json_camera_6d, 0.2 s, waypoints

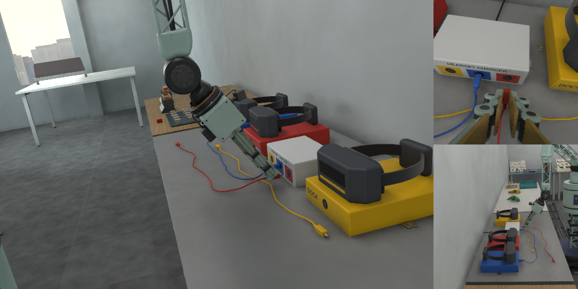R 135 67 973, 64 68 35, 21 27 -94, 11. Camera 430, -14 -94 -30
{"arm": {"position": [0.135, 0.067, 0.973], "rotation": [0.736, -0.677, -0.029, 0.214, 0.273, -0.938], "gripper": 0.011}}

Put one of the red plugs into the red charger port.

{"arm": {"position": [0.141, 0.065, 0.974], "rotation": [0.736, -0.676, -0.030, 0.213, 0.273, -0.938], "gripper": 0.000}}
